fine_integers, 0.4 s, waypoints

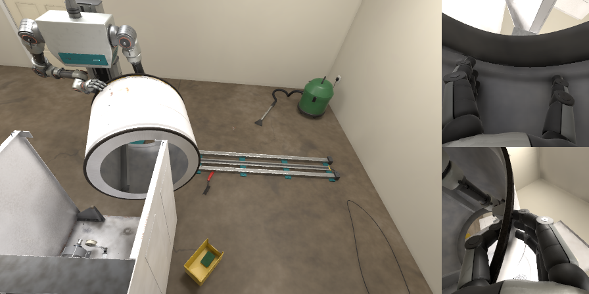R 197 92 894, 46 85 25, 22 -38 90, 9, tips 0 -22 146, 23 -6 140, 0 5 144, -23 3 144. L 555 476 893, 92 20 34, -12 96 -25, 126, tips 0 77 145, 23 -74 147, 0 -74 147, -23 -75 146. Base. Camera 1517 682 1725, -69 11 -72, 7 99 8
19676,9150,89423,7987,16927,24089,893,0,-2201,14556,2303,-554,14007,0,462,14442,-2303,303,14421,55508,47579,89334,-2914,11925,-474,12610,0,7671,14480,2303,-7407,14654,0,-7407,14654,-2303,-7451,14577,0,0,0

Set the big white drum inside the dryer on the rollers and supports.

19511,8678,90019,7989,16838,24203,0,0,1556,12564,2303,-739,13912,0,-968,13690,-2303,-1003,13735,55376,46818,90621,-2790,11800,-405,12610,0,8278,14176,2303,-7408,14653,0,-7408,14653,-2303,-10553,12633,1,6,2
